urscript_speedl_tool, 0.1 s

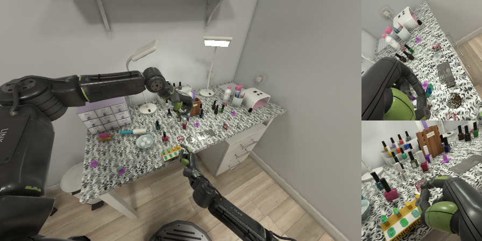R -15 551 326, -72 51 48, 48 -14 87, 0, tips 33 78 95, 29 110 121, 5 40 64, -10 37 59, -22 37 55. L 18 359 432, 5 100 2, -84 5 -54, 0, tips 17 -39 106, 19 -51 108, 6 -44 68, -10 -41 60, -22 -40 54. Base. Head 7 42. Camera 1333, 0 67 74, 100 0 0

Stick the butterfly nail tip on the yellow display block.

speedl(in_tool([0.000, 0.000, 0.000, 0.00, 0.00, 0.00]), a=5) # right
rq_move(255) # right
set_thumb([0.000, 0.000, 0.000]) # right
set_index([0.000, 0.000, 0.000]) # right
set_middle([0.000, 0.000, 0.000]) # right
set_ring([0.000, 0.000, 0.000]) # right
set_little([0.000, 0.000, 0.000]) # right
speedl(in_tool([0.003, 0.057, 0.116, -0.08, -0.04, 1.16]), a=5) # left
rq_move(255) # left
set_thumb([0.000, 0.000, 0.000]) # left
set_index([0.000, 0.000, 0.000]) # left
set_middle([0.000, 0.000, 0.000]) # left
set_ring([0.000, 0.000, 0.000]) # left
set_little([0.000, 0.000, 0.000]) # left
set_base([0.000, 0.000, 0.00])
set_head([0.00, 0.00])
